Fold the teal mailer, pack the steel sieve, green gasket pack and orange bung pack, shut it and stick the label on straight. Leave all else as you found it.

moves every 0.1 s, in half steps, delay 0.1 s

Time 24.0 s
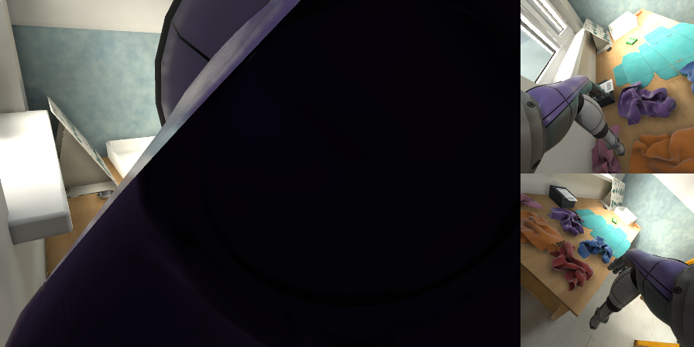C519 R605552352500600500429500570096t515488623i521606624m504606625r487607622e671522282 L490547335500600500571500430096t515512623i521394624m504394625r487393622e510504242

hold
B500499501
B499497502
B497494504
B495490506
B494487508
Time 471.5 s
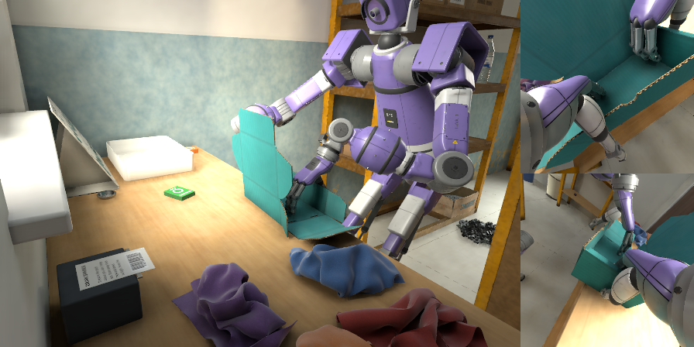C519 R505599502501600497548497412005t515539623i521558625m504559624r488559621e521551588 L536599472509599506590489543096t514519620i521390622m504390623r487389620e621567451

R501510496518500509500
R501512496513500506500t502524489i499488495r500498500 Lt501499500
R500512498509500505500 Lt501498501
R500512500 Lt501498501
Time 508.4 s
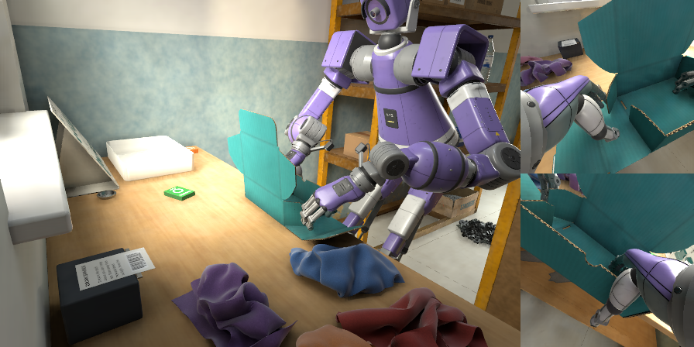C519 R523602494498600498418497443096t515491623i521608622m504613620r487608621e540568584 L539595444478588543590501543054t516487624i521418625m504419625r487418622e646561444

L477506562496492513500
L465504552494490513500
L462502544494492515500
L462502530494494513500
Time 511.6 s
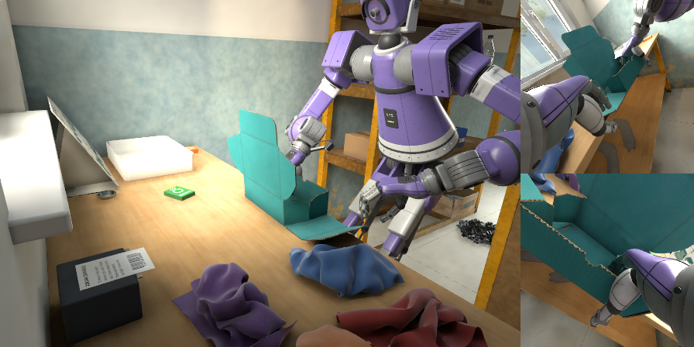C519 R523602494498600498418497443096t515491623i521608622m504614620r487608621e540568584 L575592438465591521587540471027t515473624i521432625m504429625r488428622e678540443

L514532488502526528500i500498500m500501500r500501500
L511532490504522528500t500502500
L507534493507518529500
L503534493510514529500
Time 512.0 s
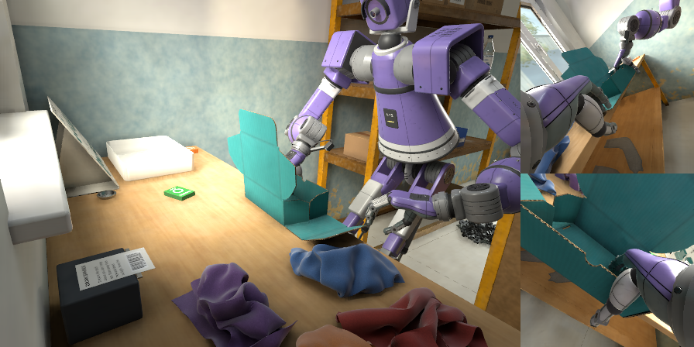C519 R523602494498600498418497443096t515491623i521608622m504614620r487608621e540568584 L577598436450581530570559460031t515477624i521430625m504430625r488429622e673554451

L499532494512510528500
L495532495517506530500
L491532493521504529500
L485526494520504525500
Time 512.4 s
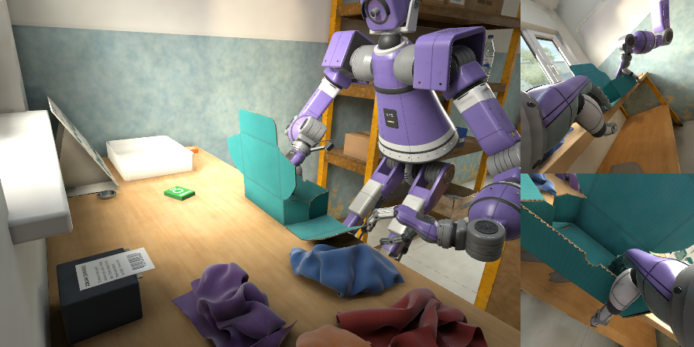C519 R523602494498600498418497443096t515491623i521608622m504614620r487608621e540568584 L576604436435563542552578465031t515477624i521430625m504430625r488429622e661564454

L479518493515502522500
L464512489513500516500
L453506485507500509500
L462502488505500505500
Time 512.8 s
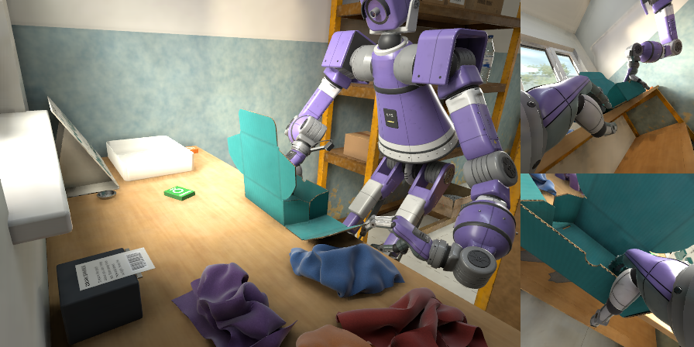C519 R523602494498600498418497443096t515491623i521608622m504614620r487608621e540568584 L569606434428549548541587472031t515477624i521430625m504430625r488429622e646568452

L481496493
L490474500500504500500
L488448502500508498500e525488490
L481436507500508498500e528486488
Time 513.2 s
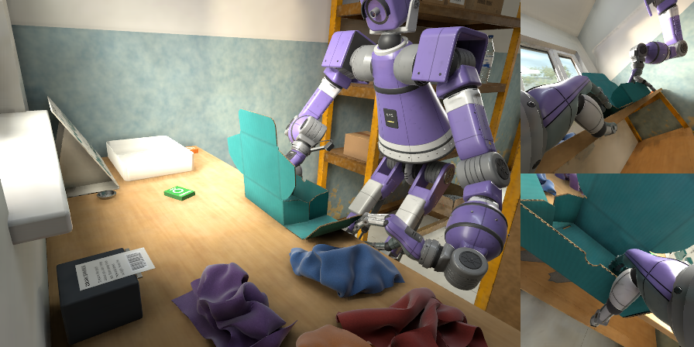C519 R523602494498600498418497443096t515491623i521608622m504614620r487608621e540568584 L566600433429548551539587472031t515477624i521430625m504430625r488429622e646567451

L472432512497510496500
L459438520495514495500
L443446527493518493500
L434458528493524491500i500499501
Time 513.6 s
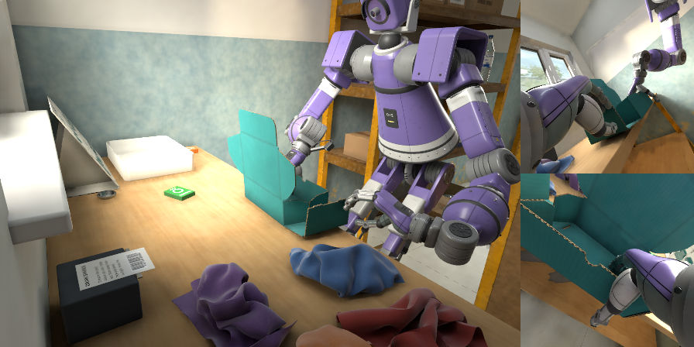C519 R523602494498600498418497443096t515491623i521608622m504614620r487608621e540568584 L558587438436553556540585465031t515477624i521431625m504430625r488429622e646564447

L433470526493530491500i500498501
L429480523493532493500
L432490520493528495500t500499500i501500500
L437494524495522497500
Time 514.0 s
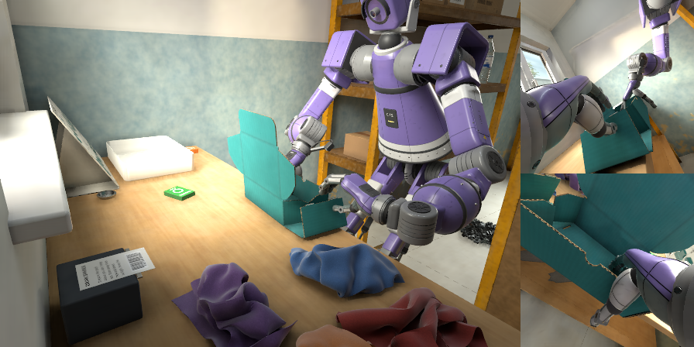C519 R523602494498600498418497443096t515491623i521609622m504614620r487608621e540568584 L544582443453559565535580452032t515477624i521430626m504430625r488429622e628560442

L448498530498516498500
L455504535500512500500
L461508536500508500500t499499501i499500500
L474508528498504498500
